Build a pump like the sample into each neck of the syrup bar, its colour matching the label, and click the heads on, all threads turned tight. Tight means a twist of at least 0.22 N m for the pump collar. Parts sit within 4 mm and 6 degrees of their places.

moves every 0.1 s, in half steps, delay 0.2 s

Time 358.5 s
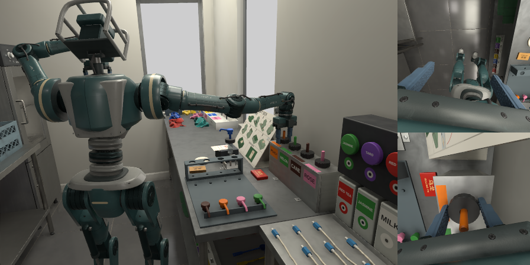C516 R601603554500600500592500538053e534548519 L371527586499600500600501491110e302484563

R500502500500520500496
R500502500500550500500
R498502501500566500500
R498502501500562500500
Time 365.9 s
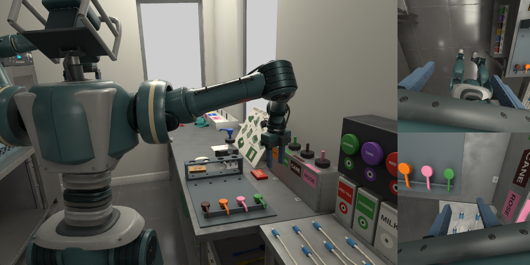C516 R564601477501600500586499552050e546513412 L386527506499600500600501490110e316484484

R407570509498478501500
R419564506498480501500
R442556504500486500500
R471548502
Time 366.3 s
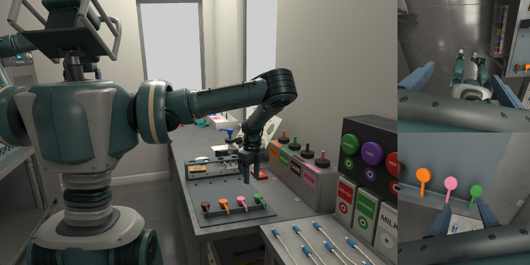C516 R542617479500600500575500566050e548520417 L385527506499600500600501490110e316484484

R490534502
R498516501
hold
hold
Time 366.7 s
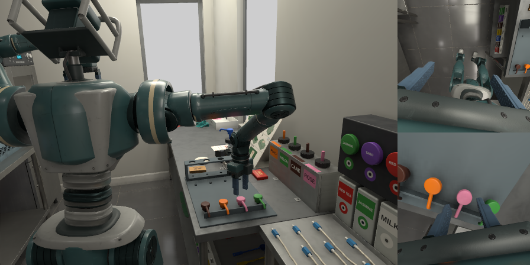C516 R534627479500600500571500571050e550527422 L386527507499600500600501490110e316484484

hold
hold
hold
R503498501
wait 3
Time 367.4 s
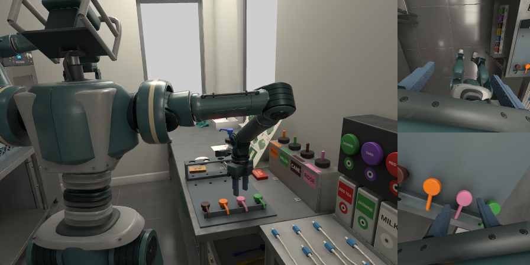C516 R534628480500600500571500571050e550528422 L385527507499600500600501490110e316484484

R500514500
R501528502
R501532502
R502532499500498500500
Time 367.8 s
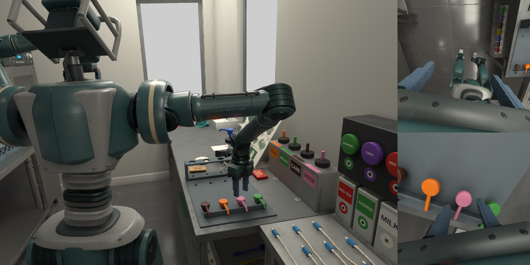C516 R534630480500600500571500571050e550528422 L385527506499600500600501490110e316484484

R499530498
R500526500
R500514500
hold
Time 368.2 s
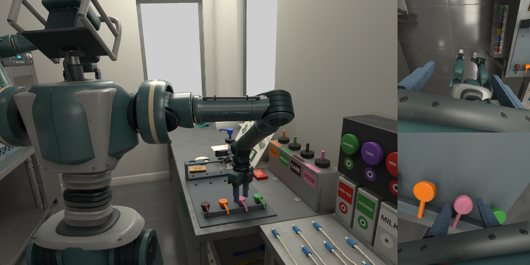C516 R534636480500600500570500571050e550533424 L385527506499600500600501490110e316484484

hold
hold
R500500500500500500480
hold
hold
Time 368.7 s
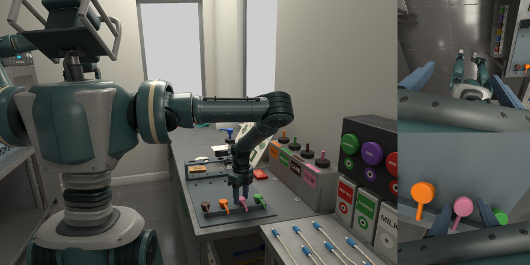C516 R534638480500600500570500571050e550534425 L385527506499600500600501490110e316484484

hold
R501496502
R503476501
R508452499500504500500
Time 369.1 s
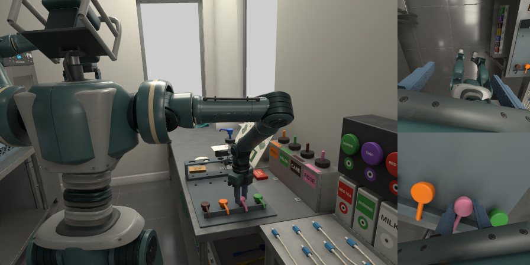C516 R534638480500600500570500571034e550534425 L385527507499600500600501490110e316484484

R528436494502518499500
R548428486500534500500
R566420482500546500500
R578414480500554500500
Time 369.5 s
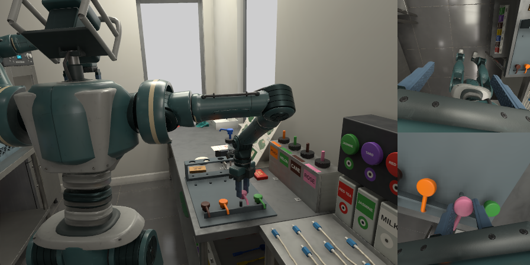C516 R537629479500600500575500567034e550527422 L385527507499600500600501490110e316484484

R583412478500558500500
R583410478500558500500
R585408477500558500500
R584410480500556500500
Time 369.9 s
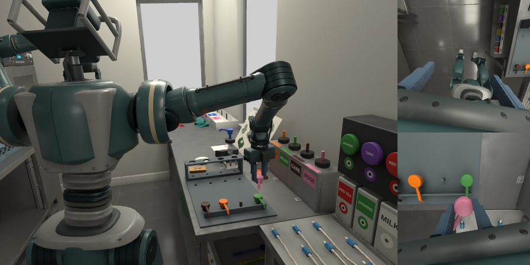C516 R554610475500600500594500533034e546512414 L385527506499600500600501490110e316484484

R583410478498556501500
R582412478500556500500
R585410477500558500500
R583412478500558500500
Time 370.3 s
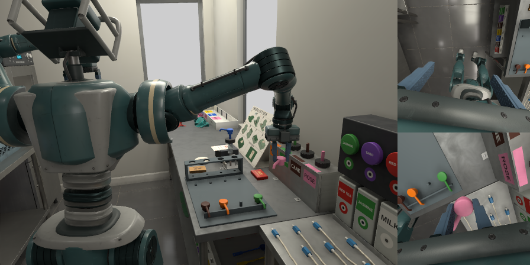C516 R572590470500600500599500490034e542505408 L385527506499600500600501490110e316484484

R582414478500556500500
R576420480500552500500
R560438484498542501500
R543456488497528499500
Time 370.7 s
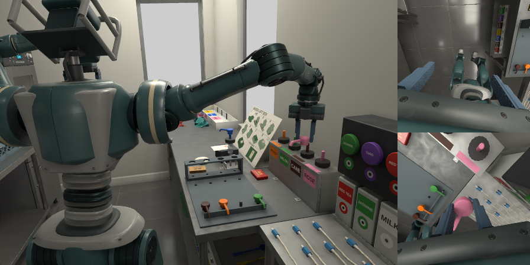C516 R591570466500600500585500448034e542504410 L386527506499600500600501490110e316484484

R521478494499514498500
R506494498
hold
hold
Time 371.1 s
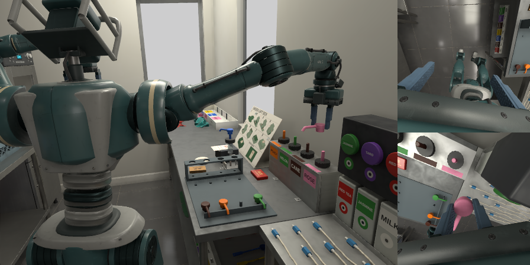C516 R600560463500600500571500430034e543504414 L386527507499600500600501490110e316484484

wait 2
B505501500
B517504501
B531508501
B541511502
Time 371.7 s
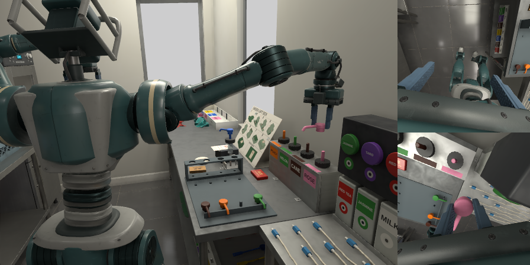C516 R600560463500600500571500430034e543504415 L385527507499600500600501490110e316484485

B542511502
B534509501
R502500495 B519505500
hold
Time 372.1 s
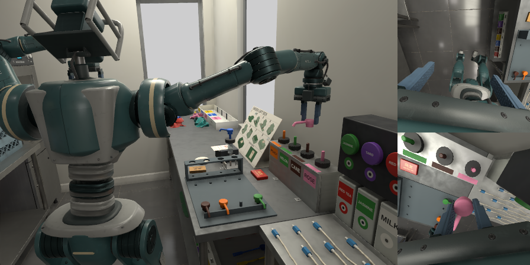C516 R597560482500600500572500430034e541504432 L382528524499600500600500491110e313484500

hold
hold
hold
hold
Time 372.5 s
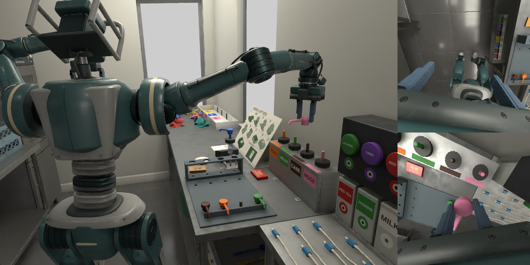C516 R597560486500600500572500430034e540504437 L382527528499600500600501491110e312484505

hold
hold
hold
hold
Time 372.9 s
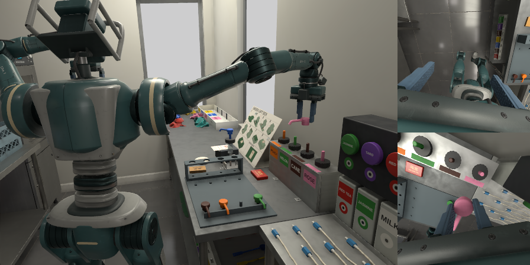C516 R597560486500600500572500430034e540504437 L382527528499600500600501491110e312484505

R515512494
R536528487
R558544483
R567552479500502500500
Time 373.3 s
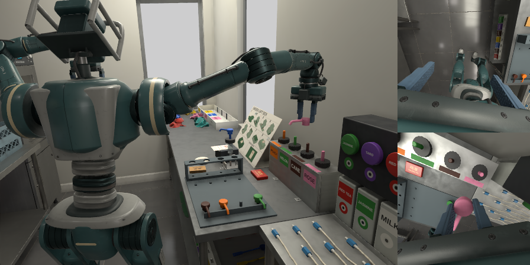C516 R598560485500600500572500430034e540505437 L381527528499600500600501491110e312484505

R557544481
R539532485
R520516490
R507506495
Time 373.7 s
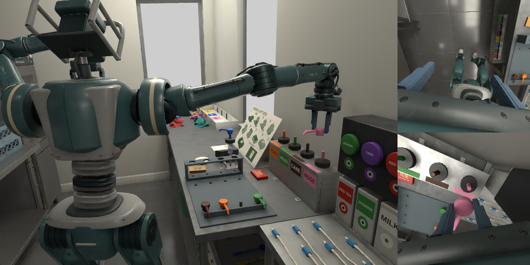C516 R611570481499600500571501430034e545517445 L382527528499600500600501491110e312484505

R502500499
hold
hold
R500516500500500500490
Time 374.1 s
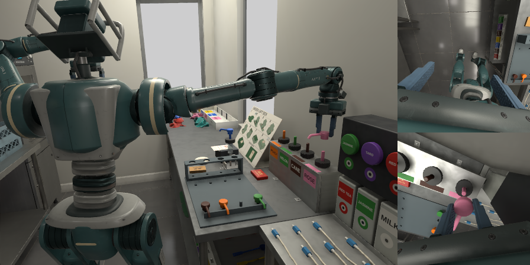C516 R613572480500600500571500430034e546520448 L382527528499600500600501491110e312484505

R500530500
R501538502
R501538502
R500536500
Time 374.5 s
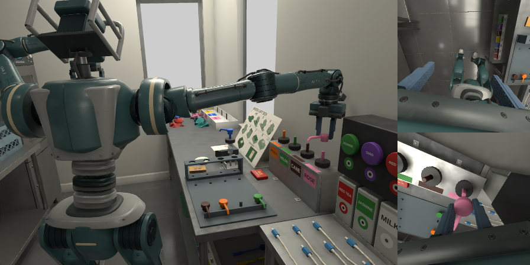C516 R613576480500600500571500430033e546521447 L382527528499600500600501491110e312484505

R500528500500500500504
R500514500
hold
R500500500
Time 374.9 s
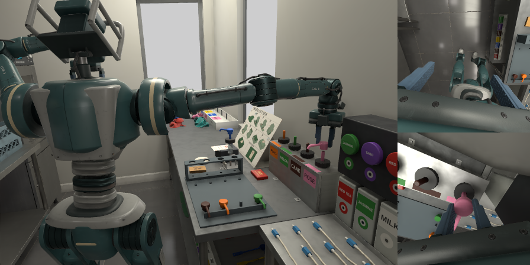C516 R614583480500600500571500430033e546524447 L382527528499600500600501491110e312484505

hold
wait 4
R499500498
hold
hold
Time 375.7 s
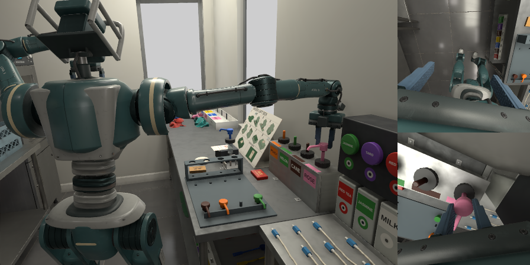C516 R614584480500600500571500430033e546524447 L382527528499600500600501491110e312484505

hold
R502504499
R502506499
R500510500
R500510500
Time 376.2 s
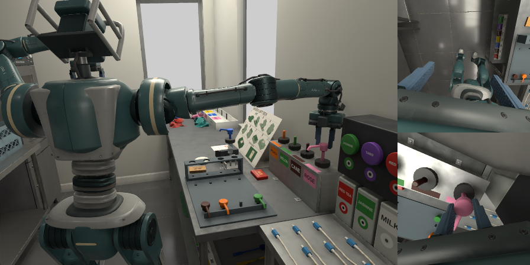C516 R614584480500600500571500430033e546524447 L382527528499600500600501491110e312484505

R501510502
R500512500
hold
hold
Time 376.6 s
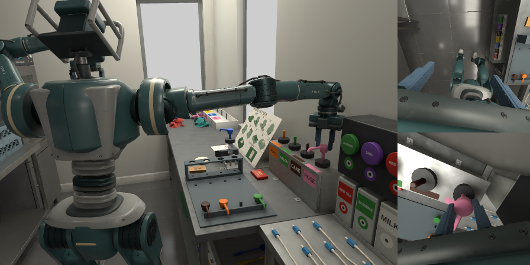C516 R614586480500600500571500430033e546525447 L381527528499600500600500491110e312484505

R500514500
R500520500
R501524502
R501528502
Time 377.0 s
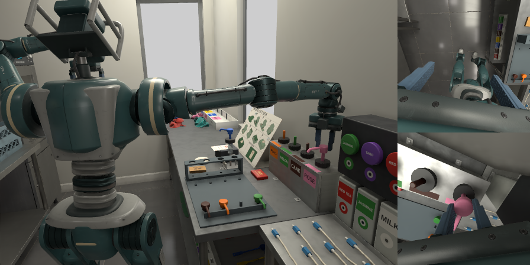C516 R614586480501600500571500430033e546525447 L381527528500600500600500491110e312484505

R500532500
R500536500
R501540502
R501544502
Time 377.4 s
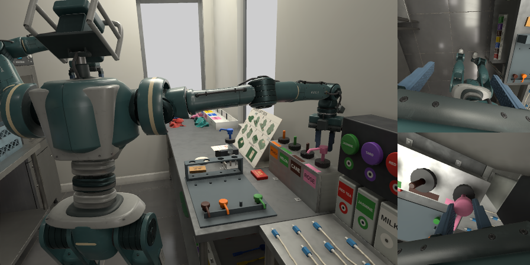C516 R614587480501600501571500430033e546526447 L381527528500600500600500491110e312484505

R500544500
R500544500
hold
hold
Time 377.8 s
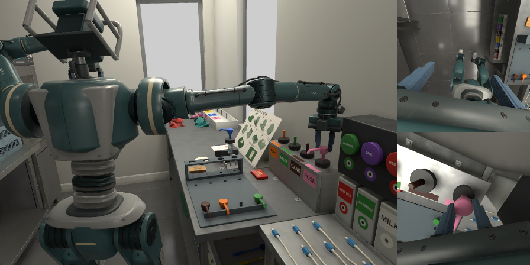C516 R614587480502600501571500430033e546526447 L380528528500600500600500491110e312484505

R500528500
R500520500
R498512501
R498502501
R500494500
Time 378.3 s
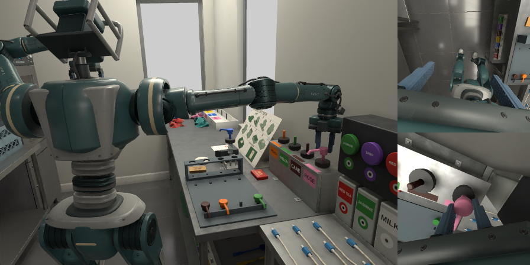C516 R614588480501600501571500430033e546526447 L381528528500600500600500491110e312484505

R500488500
R500488500
hold
hold
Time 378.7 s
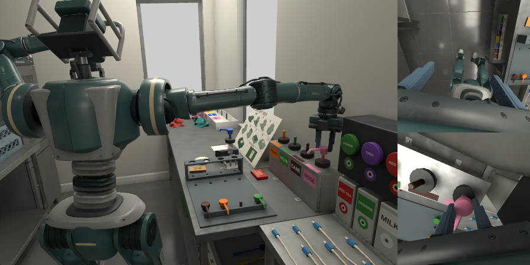C516 R614587480500600500571500430033e546526447 L382527528499600500600501491110e312484505

R500500500
hold
hold
hold
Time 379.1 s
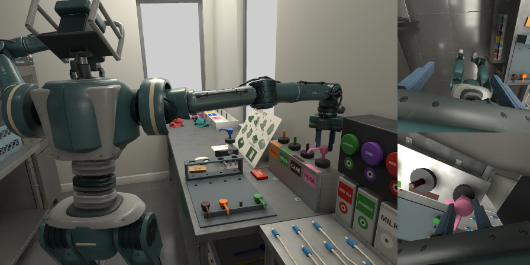C516 R614586480500600500571500430033e546526447 L382527528499600500600501491110e312484505

R500500500500500500517
hold
hold
hold
hold
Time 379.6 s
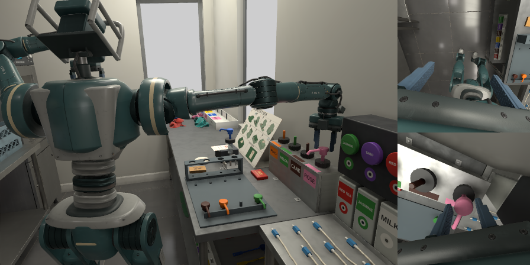C516 R614586480500600500571500430048e546526447 L382527528499600500600501491110e312484505

hold
R500478500
R500458500500496500500
R499462498500476500500
R497480499500458500500
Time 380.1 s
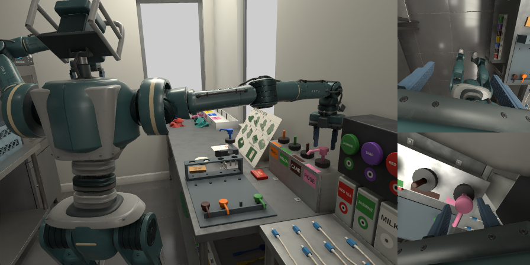C516 R614583480500600500572500430050e546525447 L382527528499600500600501491110e312484505

R500492500500458500500
R500498500500466500500
R500502500500480500500
hold
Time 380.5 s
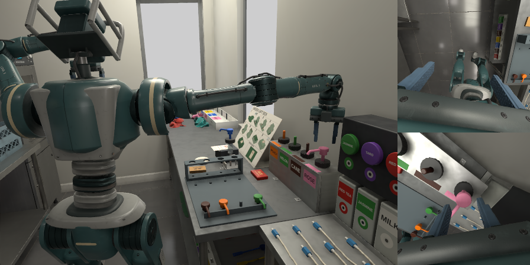C516 R614579480500600500588500452050e546524447 L382527528499600500600501491110e312484505

hold
hold
B499504500
B497510500
B495516500
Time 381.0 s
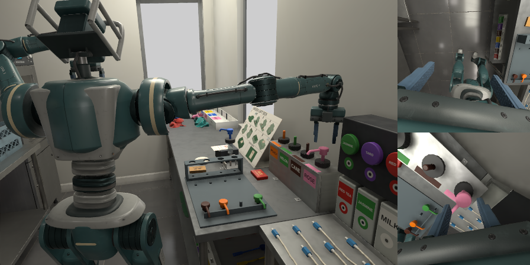C516 R614579480500600500590500457050e546524447 L382527528499600500600501491110e312484505

B493522500
B491527500
B490531500
B489533500
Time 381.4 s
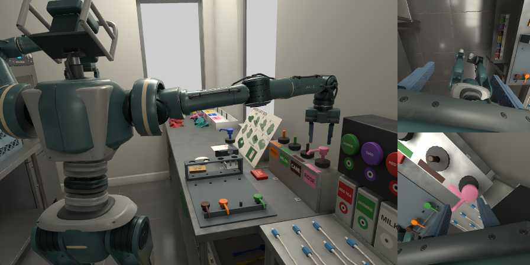C516 R607579478500600500590500457050e540524446 L375527527499600500600501491110e305484504

B489533500
B490533501
B491530501
B491526500
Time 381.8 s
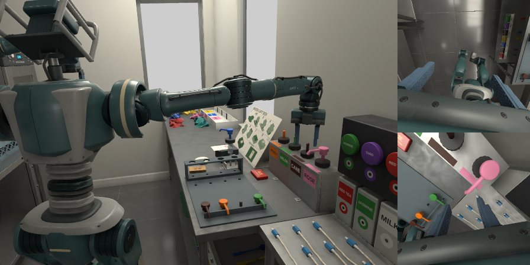C516 R593579475500600500590500457050e525524442 L360527523499600500600501491110e291484500

B492522500
B495517500
B497510500
hold
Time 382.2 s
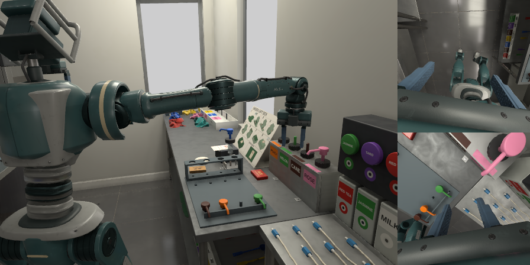C516 R580579473500600500590500457050e513524440 L348527520500600500600500491110e278484497

hold
R502502499
hold
hold
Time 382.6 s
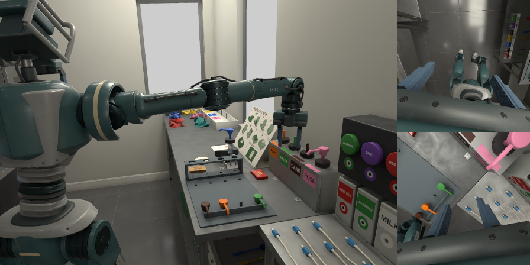C516 R578579472500600500590500457050e510524439 L345527520499600500600501491110e276484497

hold
hold
R489504504500496500500
R475512503500494500500
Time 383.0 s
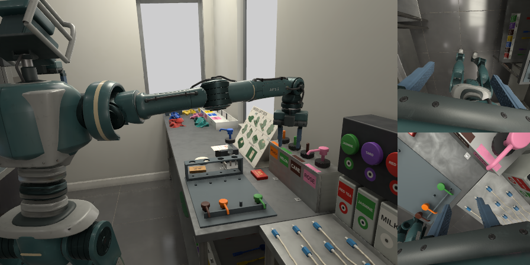C516 R578579472500600500590500457050e510524439 L345527520499600500600501491110e276484497

R461520499500492500500
R439534501500486500500
R415546502500480500500
R401554498500478500500
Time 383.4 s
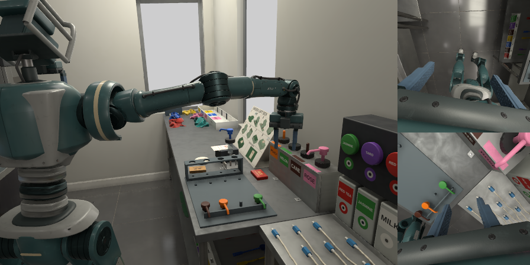C516 R573582472500600500592500461050e509518434 L345527520499600500600501491110e276484497

R397556500500478500500
R396558502501476502500
R396556502499476503500
R396556502498476501500
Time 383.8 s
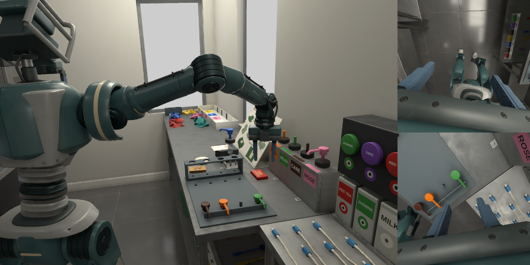C516 R552593472501600500597499476050e504507424 L345527520499600500600501491110e276484497

R396558502500476500500
R396558502501476502500
R398556501501478502500e503492526
R398556501500478500500
